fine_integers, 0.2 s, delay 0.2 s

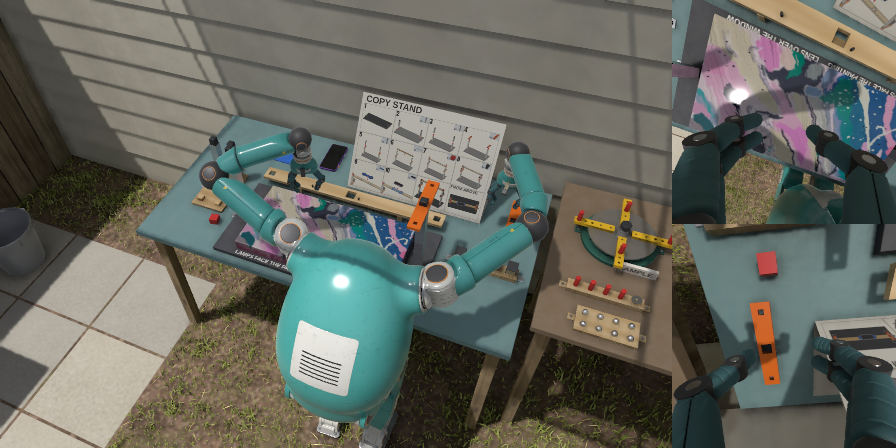R 635 -326 845, 0 1 -100, 4 100 1, 59, tips 0 -39 145, 12 38 146, -12 38 146. L 360 309 954, 9 4 -100, 34 -94 0, 48, tips 0 33 145, 12 -32 146, -12 -32 146. Base. Camera -854 -395 2346, 59 29 -75, 40 -92 -4
63529,-32587,84511,600,31388,117,5926,0,-3854,14488,1152,3804,14631,-1151,3761,14630,36012,30853,95443,-30725,-5374,-1520,4760,0,3314,14526,1151,-3152,14628,-1152,-3160,14625,0,0,0

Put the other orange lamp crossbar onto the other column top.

67655,-35947,79158,205,31298,55,6025,0,-3842,14485,1152,3840,14634,-1151,3838,14628,36018,30853,95424,-30723,-5374,-1509,4797,0,3277,14496,1152,-3073,14621,-1151,-3081,14619,-7,8,0
